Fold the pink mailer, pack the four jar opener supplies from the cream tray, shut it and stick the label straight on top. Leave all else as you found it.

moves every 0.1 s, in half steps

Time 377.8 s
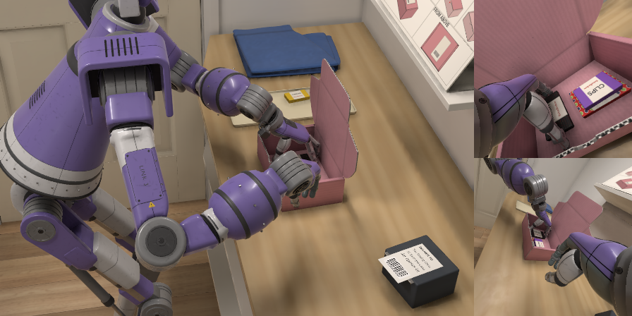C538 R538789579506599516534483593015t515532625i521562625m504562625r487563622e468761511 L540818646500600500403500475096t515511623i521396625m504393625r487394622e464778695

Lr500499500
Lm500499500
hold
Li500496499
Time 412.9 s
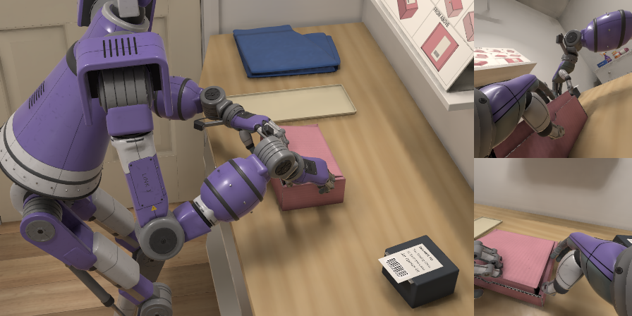C538 R544800605491588547599502516056t514512624i521581626m504583625r488583622e463786546 L523802630550567446449574543059t514490624i521416625m504417625r487418622e419785691

L498522500512494501500i500502501m501501501
Ri499504500 L500522500510494501500t501499500i500503500
L502522500510496501500i500503500
Ri500504500 L504518500508496501500
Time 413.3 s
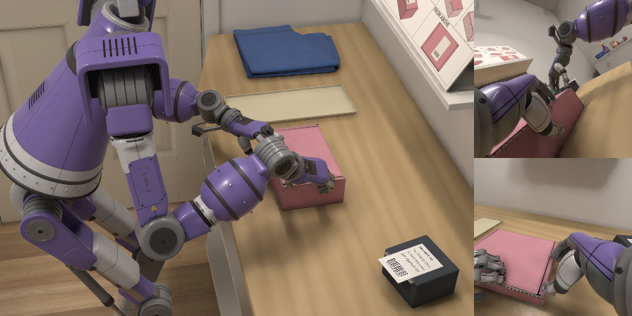C538 R544800605490588547599502516056t514512624i521582626m504583625r488583622e463786546 L523806631552571452447571547057t515489624i521417626m504417626r487418622e418785691

L504510500i500502500m500502499
Rt499500501 L502506502502500500500
hold
hold
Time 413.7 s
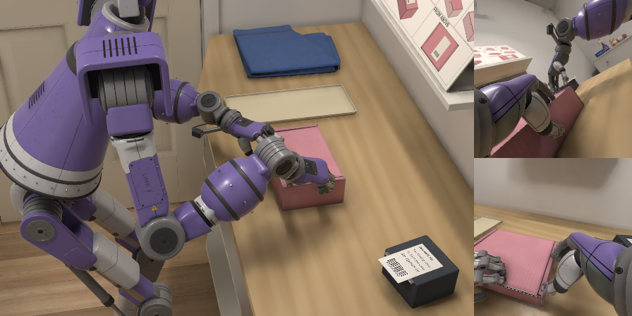C538 R544800605490588546599503516057t515512625i521584626m504583625r488583622e463786546 L523807631552571454447570548056t515489624i521418626m505417625r487418622e418785691

R498500498498502500500t498500500 L496480504
R497484492t499505500i500498500m500498500r500496500 L493458511
R503472490497494494500t501518497i500489499m500494499 L496448521500496502500i500500499m499500500
R507472487497482490500t503533492i500480497m500490498r500496500 L502450532500492502500t500502500i500497500m500497500r500497500
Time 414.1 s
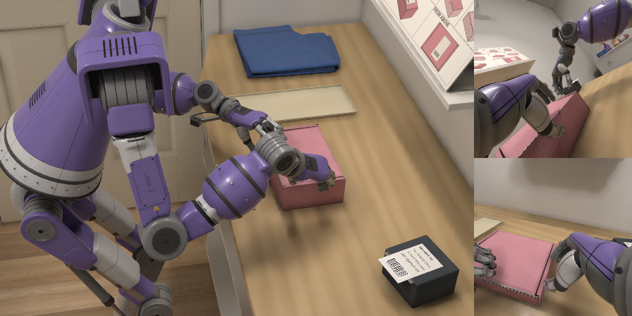C538 R544797604490589545598502518047t514518624i521581625m504580625r488580622e465785544 L522800633552572454446569547055t515489624i521419625m504419625r487418622e416784692

R511478487496472486500t501498500i500499500m500499500 L514454551500484502500t500508500i500491500m500491500r500492500
R515482488494468487500t500492502i500501501m500497501r500495500 L522460570502478504500t500511500i500489500m500489500r500489500
R513482488494466487500t499491503i500498501m500497501r500495500 L527464581502476504500i500492500e496504486
R513482488494464487500i500496501r500494500 L530464585502474504500
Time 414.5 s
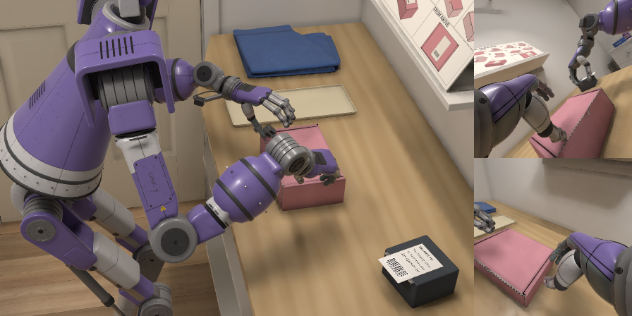C538 R546792600489592538590493543034t515524624i521572625m504573625r488574622e470781538 L527790650557574464437567538077t515499624i521407625m504407625r487406622e414784691

R513484488494464487500i500495500m500495500r500494500 L530464585502474504500
R513484488494466487500i500497500m500496500 L530464583502474504500
R513482488494466487500t501511497i500492498 L530464585502472504500
R513482488494464487500t502525492i500486496m500495498 L527466581502474502500
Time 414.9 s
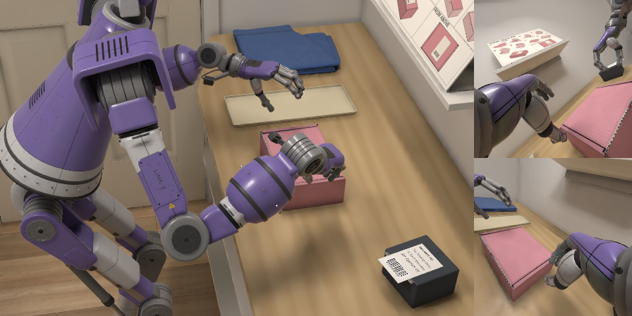C538 R549788598490594531575487565021t516531623i521565624m504569625r488569622e477775533 L534782669561576477428565526078t515500624i521407625m504407625r487406622e418786689

R511484489494464487500t500501500i500499500m500499500 L516480549502484502500
R511484489494466487500t499489503i500506502 L506494517
R511484489494466487500
R511484489494468487500
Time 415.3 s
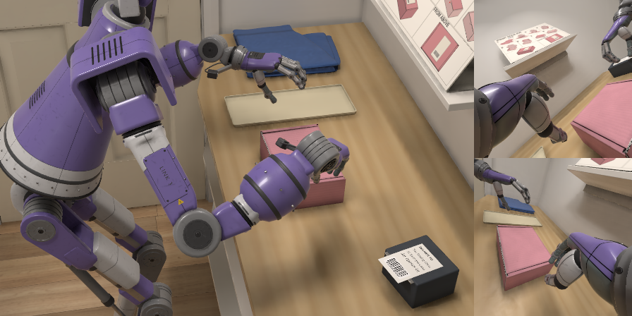C538 R551785595492596526557483581025t515528624i521567625m504568625r488569622e483771530 L535780673561577480427564523078t515500624i521407625m504407625r487406622e420786689

R507490493495478493500
hold
hold
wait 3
L498500498
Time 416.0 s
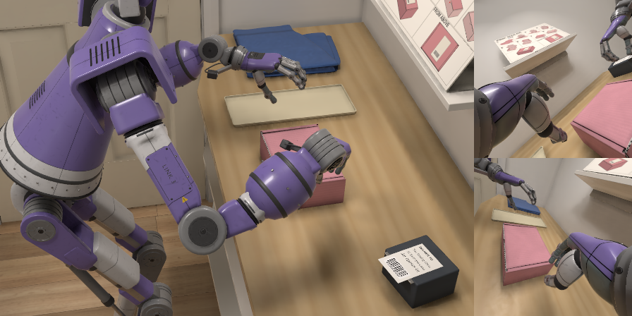C538 R552784594493597523548483586027t515526624i521568626m504568625r488569622e486769530 L535780673561577481427564523078t515500624i521407625m504407625r487406622e420786689

hold
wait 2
Rt500499500i500502500
Rt500491502i499512502m500493496r500495497
Rt500478502i497525502m501479478r501481485
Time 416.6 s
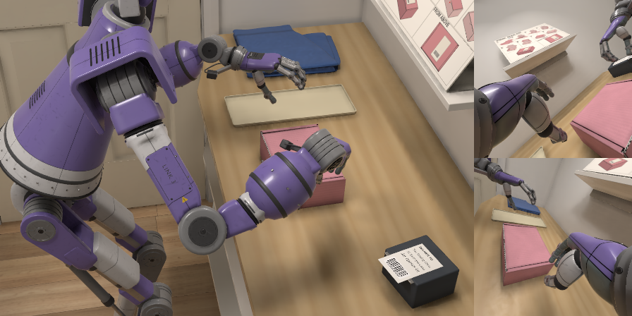C538 R552784594493597523548483586029t515525624i521569626m504568625r488569622e486769530 L535780673561577481427564523078t515500624i521407625m504407625r487406622e420786689

Rt500470500i495530499m502477462r502471464
Rt500472497i495523496m502488461r502479455
Ri497512496m501497474r501493464
hold
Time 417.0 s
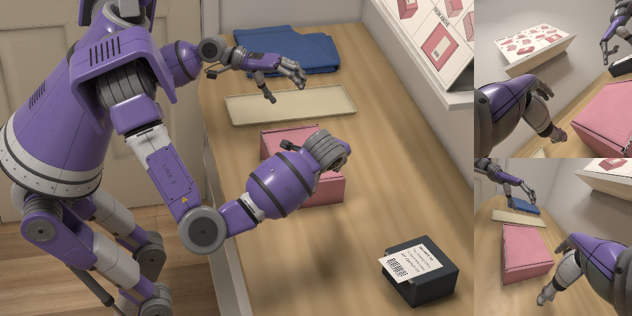C538 R552784594493597523548483586069t515490624i515604624m506545579r490539573e486769530 L535780673561577481427564523078t515500624i521407625m504407625r487406622e420786689

Rm500499496r500501493
hold
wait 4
R504502500500502500500
R513504494502510498500
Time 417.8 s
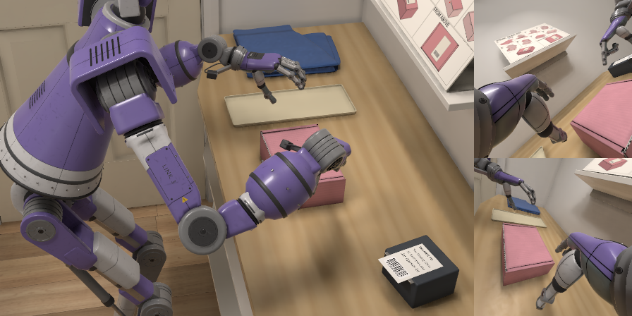C538 R553784594493597523549483586072t515488623i515605623m506544575r490540566e486769530 L535780673561577481427564523078t515500624i521407625m504407625r487406622e420786689

R527508487502522498500
R544512477504534496500
R558516465505546493500
R569516452507556489500e477510497
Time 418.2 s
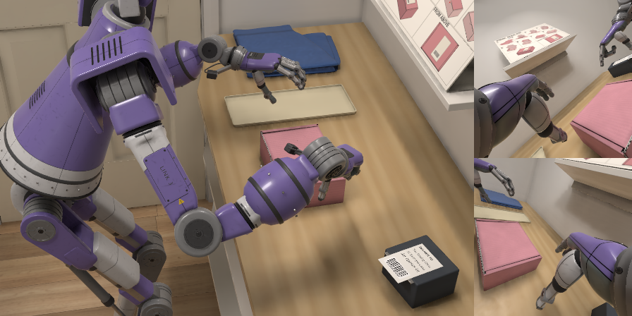C538 R562786590502596526567479571072t515488623i515606623m506544575r490540566e484771530 L535780673561577481427564523078t515500624i521407625m504407625r487406622e420786689

R577514435508564485500e473510491 Le501502494
R583510416510568479500e469510491
R581504400513570470500e465512492
R572492391514566462500e461512490
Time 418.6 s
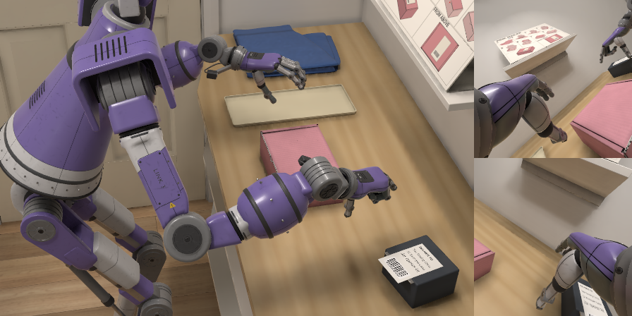C538 R580788573528592527588464531072t515488623i515606623m506544575r490540566e478772529 L535780673561577481427564523078t515500624i521407625m504407625r487406622e420786688

R559482385513562456500e459512491
R541470387512550450500e457512491
R522462393510538445500e455510491
R502458409506524445500e453508491
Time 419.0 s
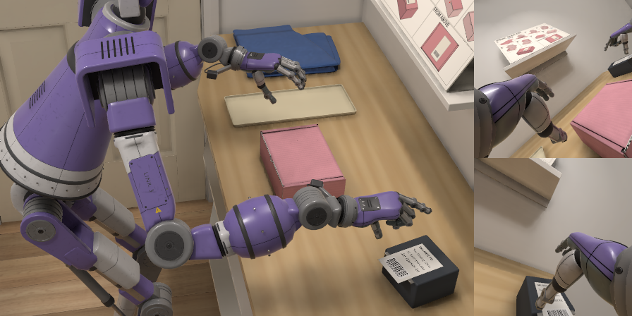C538 R590783552561577520579438497072t515488623i515606623m506544575r490540566e469774526 L535780673561577480427564523078t515500624i521407625m504407625r487406622e420787688

R486458427502508447500e455506491
R472466447497496456500e459504491
R463474462492486467500e462500488
R459486474489480477500
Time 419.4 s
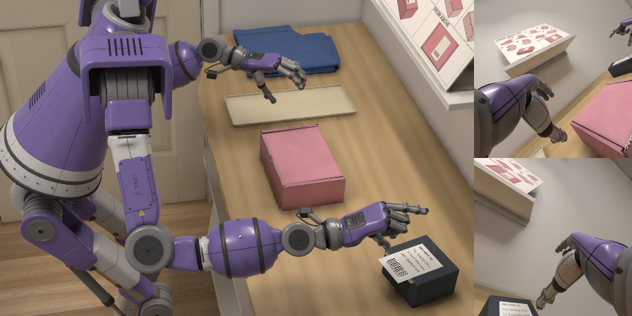C538 R588774537585551517552415494072t515488623i515606623m506544575r490540566e460774523 L535780673561577480427564523078t515500624i521407625m504407625r487406622e420787688

R458502483488476487500e472492487
R460512484487476495500e476490487
R462520486487476506500e480490486
R464526486487480512500e482490486
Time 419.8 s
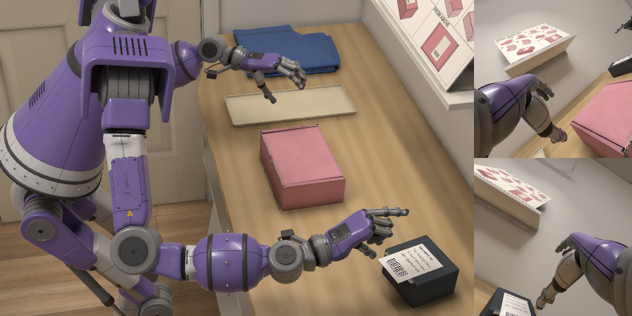C538 R578775533583548529546412512072t515488623i515606623m506544575r490540566e454772520 L535780673561577480427564523078t515500624i521407625m504407625r487406622e420786688

R468526487489482513500e486490485
R475526489491486513500e491492489
R481522490493490511500e491494493
R487514493495494509500e495494494
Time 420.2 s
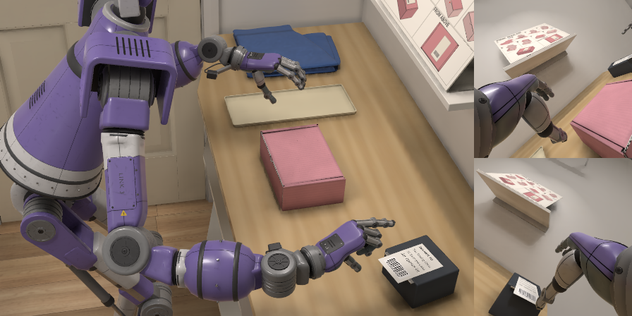C538 R572781531575557534552418523072t515488623i515606623m506544575r490540566e452771518 L535780673561577481427564523078t515500624i521407625m504407625r487406622e420786688

R492508497
hold
hold
hold
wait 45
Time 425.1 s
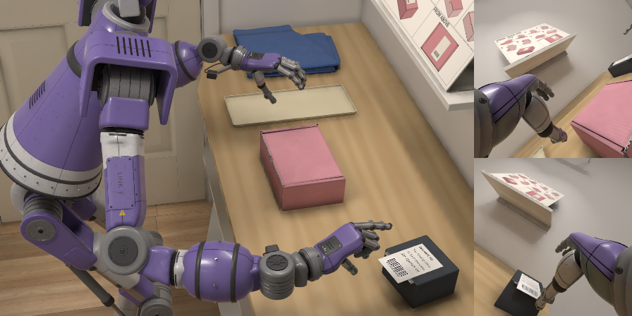C538 R570782531573559534553419525072t515488623i515606623m506544575r490540566e451770517 L535780673561577481427564523078t515500624i521407625m504407625r487406622e420786688

R508522501502500496500t500505501i500488502
R515546504505500491500t500511502i500482502
R519556508507500489500t500513501i500484501
R519554508505500487500t500513500i500488500
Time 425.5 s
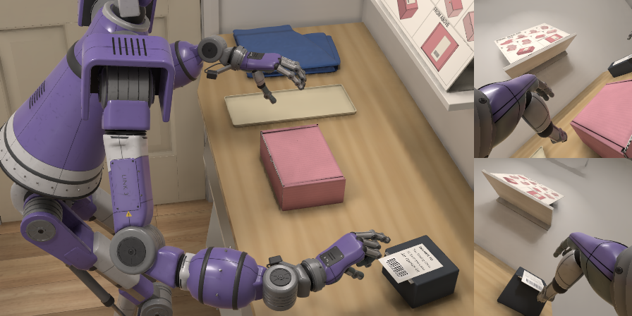C538 R573789532576554536549416522053t515498625i515589625m506544575r490540566e456776525 L535780673561577481427564523078t515500624i521407625m504407625r487406622e420786688

R517554508505500487500t500510500i500488500
R517554508505500489500t500511500i500488500
R519544508505500491500t500511500i500488500
R521534510503500494500t500510500i500488500
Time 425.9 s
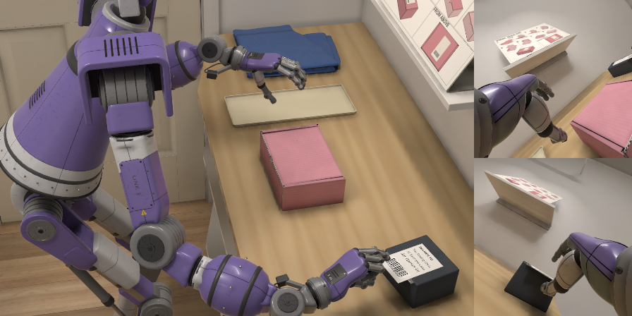C538 R577800533581546538541411519032t515512625i515574625m506543575r490540566e465781535 L535780673561577481427564523078t515500624i521407625m504407625r487406622e420786688

R521522512502500496500t500509500i500488500
R523510511t500509500i500494500
R525502511t500511500i500495500
R523500509t500512500
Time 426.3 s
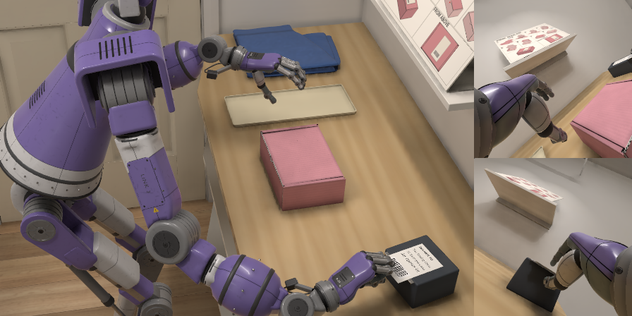C538 R581802536582544538539410518017t515522625i515564626m506543575r490540566e472780537 L535780673561577481427564523078t515500624i521407625m504407625r487406622e420786688

R515502506t501503499i501494499m500500499
Rt500501500i500499500
Rt500502500
Rt500502500i500501500
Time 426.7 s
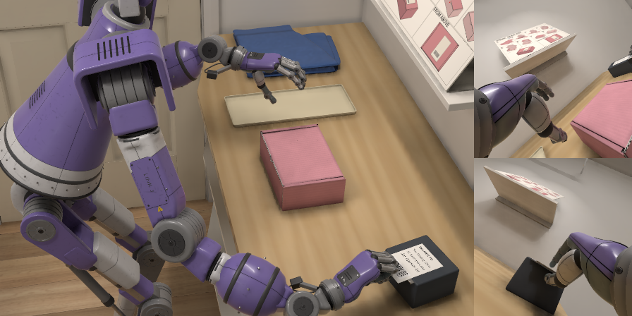C538 R584803537581544538540410518008t515529624i516560625m506543574r490540566e474779538 L535780673561577481427564523078t515500624i521407625m504407625r487406622e420786688

Ri500498499
Rt500505499i501493499m500500498r500500498
Rt500505500i500496500m500500501r501500500
Ri500497501m500500501r500500501
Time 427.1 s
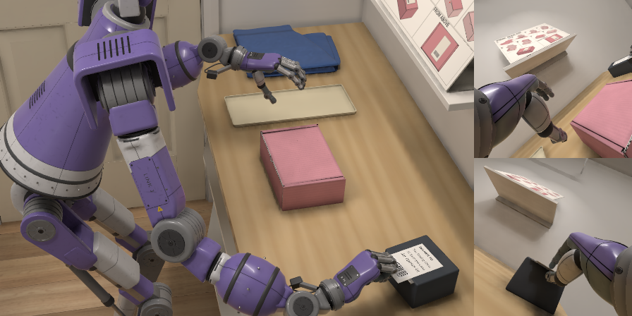C538 R584803537581544538540410519000t515534624i516556625m506543573r490540565e474780538 L535780673561577481427564523078t515500624i521407625m504407625r487406622e420786688

Rt500503501i500497501
Rt500504500i501495500
Rt500505500
R500500500t499506499i500498499
